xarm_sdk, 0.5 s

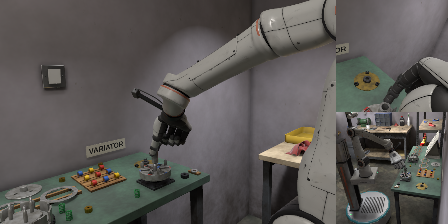R 535 -229 122, 40 0 -92, 23 -97 10, 3, tips 32 53 178, 31 93 179, 9 62 105, -14 56 94, -30 54 88. Camera 66 444 370, 53 -84 -14, -85 -53 -3
arm.set_servo_cartesian([534.6, -229.1, 122.3, 174.0, -23.0, 15.8])
arm.set_gripper_position(20)
arm.move_thumb(32.1, 53.0, 177.9)
arm.move_index(31.2, 93.2, 178.9)
arm.move_middle(8.5, 61.8, 105.4)
arm.move_ring(-14.2, 56.4, 94.5)
arm.move_little(-30.2, 53.6, 88.0)

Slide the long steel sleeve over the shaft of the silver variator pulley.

arm.set_servo_cartesian([535.3, -229.3, 112.2, 174.0, -23.0, 15.8])
arm.set_gripper_position(0)
arm.move_thumb(32.8, 61.7, 175.5)
arm.move_index(30.5, 86.4, 177.2)
arm.move_middle(8.5, 61.1, 106.2)
arm.move_ring(-14.3, 56.4, 94.5)
arm.move_little(-29.4, 53.9, 88.2)
